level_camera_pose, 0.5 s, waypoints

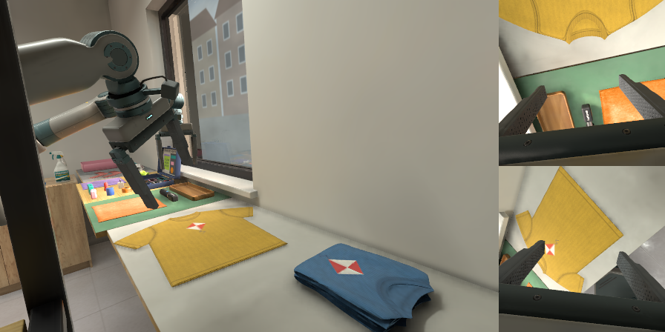R -178 112 544, 14 88 45, -37 47 -81, 128. L -303 154 1060, 0 100 0, -84 0 -55, 128. Base. Camera 353, -1 17 99, 100 6 0
R455528386514588545463547419128 L424538515500600500416500445128 B500500500

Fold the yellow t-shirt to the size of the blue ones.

R467536388509584553435546439128
